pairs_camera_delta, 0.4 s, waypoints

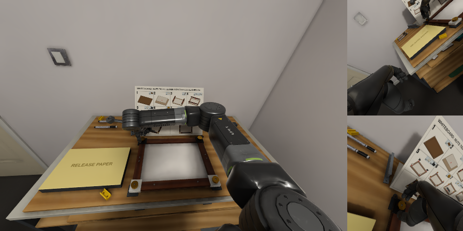R -175 117 633, -7 82 57, 10 -56 82, 35, tips 15 22 125, 23 71 125, 7 72 125, -10 41 62, -22 40 57. L -532 305 202, -6 82 57, 1 57 -82, 51, tips 15 -13 124, 24 -80 126, 6 -80 126, -10 -40 66, -21 -39 60. Base. Head -38 30. Camera 534, 7 -82 -57

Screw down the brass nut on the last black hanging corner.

R: position x=+3 y=+0 z=+1 rotation rx=+2.8 ry=-35.5 rz=-24.5 grip=+1 thumb thumb_x=+0 thumb_y=+0 thumb_z=+0 index index_x=+0 index_y=+0 index_z=+0 middle middle_x=+0 middle_y=+0 middle_z=+0 ring ring_x=+0 ring_y=+0 ring_z=+4 little little_x=+1 little_y=+0 little_z=+2 | L: position x=+1 y=+0 z=+0 thumb thumb_x=+0 thumb_y=+0 thumb_z=+0 index index_x=+0 index_y=+1 index_z=+0 middle middle_x=+0 middle_y=+1 middle_z=+0 ring ring_x=+0 ring_y=+0 ring_z=+0 little little_x=+0 little_y=+0 little_z=+0 | base forward=+0 left=+0 turn_left=+0.0 | head pan=+0.1 tilt=+0.0
